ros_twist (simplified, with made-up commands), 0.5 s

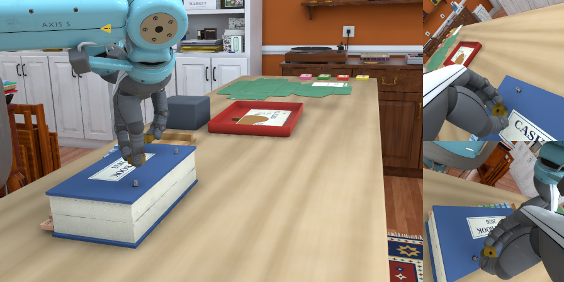R 556 -88 120, 0 0 -100, -59 80 0, 17, tips 15 31 124, 23 61 125, 6 64 125. L 507 64 108, 0 -1 -100, -39 -92 1, 18, tips 15 -30 124, 24 -63 125, 7 -63 125. Base. Camera 835 -640 309, -27 92 -27, 96 28 -2

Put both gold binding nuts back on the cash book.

right_twist: {linear: {x: 0.000, y: 0.000, z: 0.000}, angular: {x: 0.00, y: 0.00, z: 0.00}}
right_gripper: {position: 0.002}
right_thumb: {thumb_x: 0.000, thumb_y: 0.000, thumb_z: 0.000}
right_index: {index_x: 0.000, index_y: 0.000, index_z: 0.000}
right_middle: {middle_x: 0.000, middle_y: 0.000, middle_z: 0.000}
left_twist: {linear: {x: 0.071, y: 0.012, z: 0.012}, angular: {x: 0.00, y: 0.00, z: 0.00}}
left_gripper: {position: 0.003}
left_thumb: {thumb_x: 0.000, thumb_y: 0.000, thumb_z: 0.000}
left_index: {index_x: 0.000, index_y: 0.000, index_z: 0.000}
left_middle: {middle_x: 0.000, middle_y: 0.000, middle_z: 0.000}
cmd_vel: {linear: {x: 0.000, y: 0.000}, angular: {z: 0.000}}
